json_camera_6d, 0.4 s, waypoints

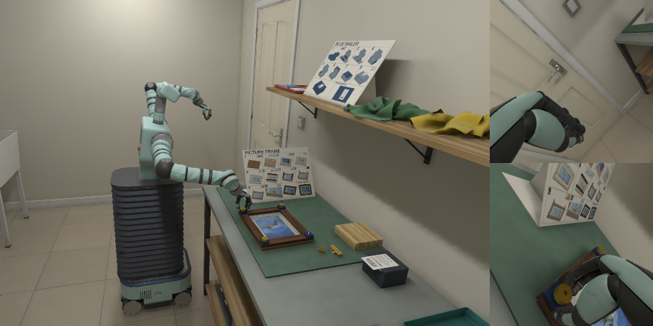R -10 226 1607, -6 95 32, 84 -13 53, 26, tips 10 19 104, 20 60 106, 4 56 104. L -277 -322 2361, -4 94 33, -96 5 -27, 0, tips 12 -36 104, 20 -41 105, 6 -43 105. Base. Camera 1635, 5 -94 -33
{"right": {"position": [-0.010, 0.226, 1.607], "rotation": [-0.541, -0.302, 0.785, 0.839, -0.126, 0.530], "gripper": 0.026, "thumb": [0.010, 0.019, 0.104], "index": [0.020, 0.060, 0.106], "middle": [0.004, 0.056, 0.104]}, "left": {"position": [-0.277, -0.322, 2.361], "rotation": [0.270, 0.326, -0.906, -0.962, 0.048, -0.270], "gripper": 0.000, "thumb": [0.012, -0.036, 0.104], "index": [0.020, -0.041, 0.105], "middle": [0.006, -0.043, 0.105]}, "base": [0.000, 0.000, 0.000]}

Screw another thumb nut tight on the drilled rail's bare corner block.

{"right": {"position": [-0.010, 0.225, 1.609], "rotation": [-0.989, -0.095, 0.116, 0.140, -0.317, 0.938], "gripper": 0.024, "thumb": [0.010, 0.019, 0.104], "index": [0.019, 0.056, 0.105], "middle": [0.004, 0.055, 0.104]}, "left": {"position": [-0.277, -0.322, 2.360], "rotation": [0.270, 0.327, -0.905, -0.962, 0.048, -0.270], "gripper": 0.000, "thumb": [0.012, -0.039, 0.103], "index": [0.019, -0.040, 0.105], "middle": [0.006, -0.041, 0.104]}, "base": [0.000, 0.000, 0.000]}
